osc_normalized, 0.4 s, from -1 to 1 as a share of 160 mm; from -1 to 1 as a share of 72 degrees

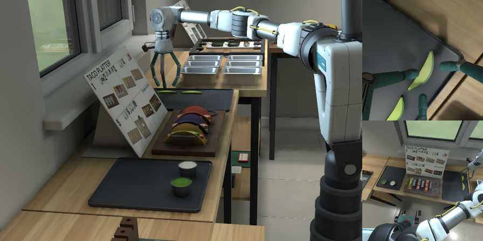R 578 -680 43, 0 0 -100, -7 -100 0, 46, tips 0 -13 200, 33 19 200, -32 19 200. Camera 385 1229 614, 6 -93 -36, -100 -5 -4

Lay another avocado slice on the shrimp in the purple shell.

[-0.015, 0.002, -0.122, 0.000, 0.000, 0.000, 0.46, 0.000, 0.000, 0.000, 0.000, 0.000, 0.000, 0.000, 0.000, 0.000]
